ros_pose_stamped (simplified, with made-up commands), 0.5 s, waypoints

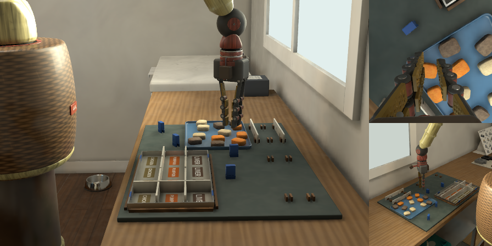R 649 66 103, 0 -1 -100, -89 46 -1, 20. Camera 583 -1283 487, -5 96 -28, 100 5 -2
pose: {position: {x: 0.6492, y: 0.0661, z: 0.1034}, orientation: {x: 0.518, y: -0.855, z: 0.005, w: 0.003}}
gripper: {position: 0.0200}

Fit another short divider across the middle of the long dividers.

pose: {position: {x: 0.7289, y: 0.2361, z: 0.0916}, orientation: {x: 0.721, y: -0.693, z: 0.002, w: 0.003}}
